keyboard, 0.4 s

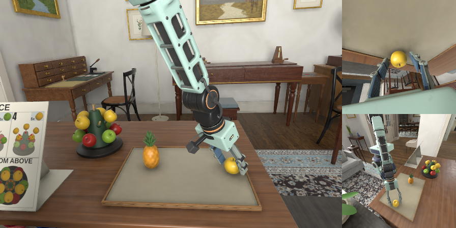R 173 375 582, 39 86 32, -64 0 77, 70. Base. Camera 417, -2 33 94, 100 5 0

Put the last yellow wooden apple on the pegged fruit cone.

> x27
